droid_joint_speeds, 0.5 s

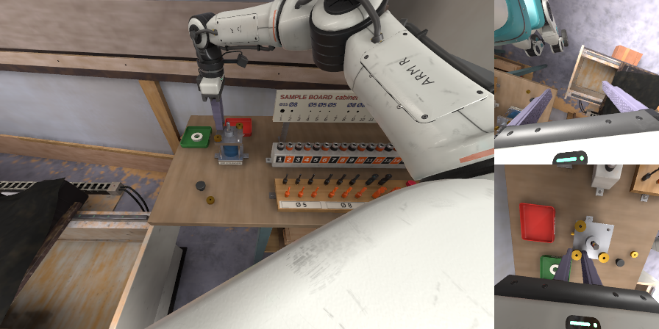R joints 108 12 -125 49 -56 81 147, 615 -165 136, 0 0 -100, -88 48 0, 23. L joints -8 125 41 112 -46 101 -138, 318 305 345, 0 0 -100, 0 100 0, 128. Torso joints 345. Base. Head -26 50. Camera 139 -34 489, 57 -29 -77, -45 -90 0

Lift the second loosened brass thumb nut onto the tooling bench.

[-0.05, 0.04, 0.16, 0.01, -0.16, 0.05, -1.34, 1.00, 0.00, 0.00, 0.00, 0.00, 0.00, 0.00, 0.00, 0.00, 0.000, 0.000, 0.000, 0.000, 0.00, 0.00]
